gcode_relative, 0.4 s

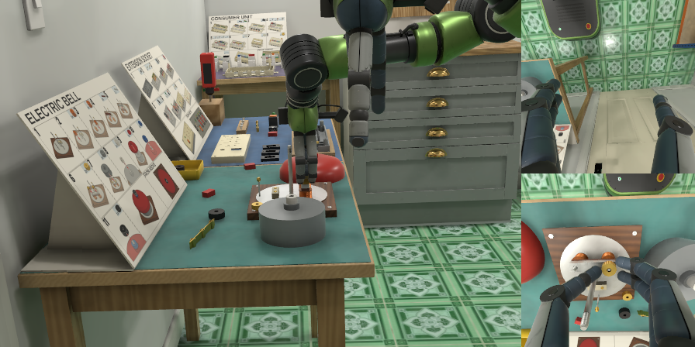R 469 -223 891, 0 1 -100, -6 100 1, 20, tips 0 -18 143, 12 19 145, -12 20 145. L 410 290 1115, 0 0 -100, 17 98 0, 126, tips 0 75 145, 12 -74 147, -12 -74 147. Base. Camera 479 930 1255, 6 -95 -30, -100 -5 -6

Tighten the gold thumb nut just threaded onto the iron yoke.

T1 G91 G1 X-0.1 Y-0.2 Z0.1 A-0.1 B0.1 C2.3 S28.3
T2 G91 G1 X0.3 Y-0.2 Z-0.1
